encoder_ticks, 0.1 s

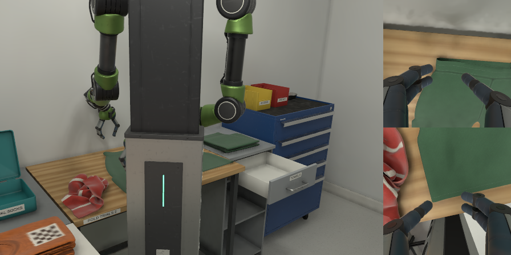R joints -71 -6 91 33 -61 118, 161 161 906, 3 1 -100, 53 -85 1, 50, tips 0 -34 145, 12 32 147, -12 32 147. L joints 26 18 63 40 -74 95, 562 379 912, 0 0 -100, 64 -77 0, 50, tips 0 34 146, 12 -33 146, -12 -33 146. Torso joints 830. Base. Camera -1214 -110 1497, 96 2 -28, 3 -100 3
1241,1980,3088,2425,1353,3391,50,0,-34,145,12,32,147,-12,32,147,2343,2252,2767,2507,1205,3130,50,0,34,146,12,-33,146,-12,-33,146,830,0,0,2048

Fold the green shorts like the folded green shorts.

1225,1990,3079,2419,1370,3423,50,0,-35,145,12,33,146,-12,33,146,2342,2254,2762,2507,1209,3132,50,0,34,146,12,-33,146,-12,-33,146,830,0,0,2048
